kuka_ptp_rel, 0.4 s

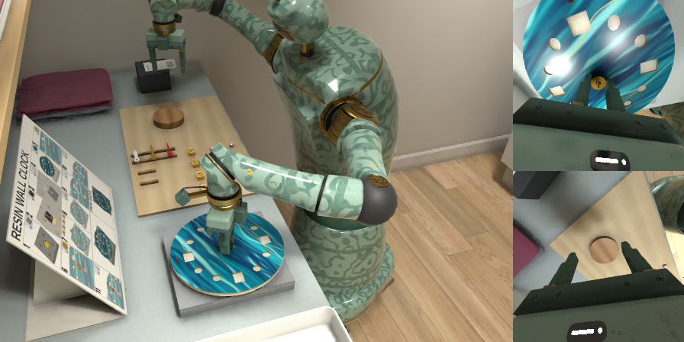R joints 145 62 -102 108 -115 129 -66, 502 -320 163, 1 0 -100, -92 40 -1, 80. L joints 131 73 -102 108 139 -119 46, 505 389 66, -1 0 -100, -50 -86 1, 26. Torso joints 128. Base. Camera 676 1110 820, -25 -76 -60, -95 31 1

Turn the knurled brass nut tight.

R: PTP_REL {A1 -0.11, A2 -0.01, A3 0.01, A4 0.03, A5 0.00, A6 -0.08, A7 0.08}
L: PTP_REL {A1 -6.72, A2 0.17, A3 7.83, A4 -0.24, A5 0.65, A6 -3.45, A7 -46.15}
L: GRIP(0.4)
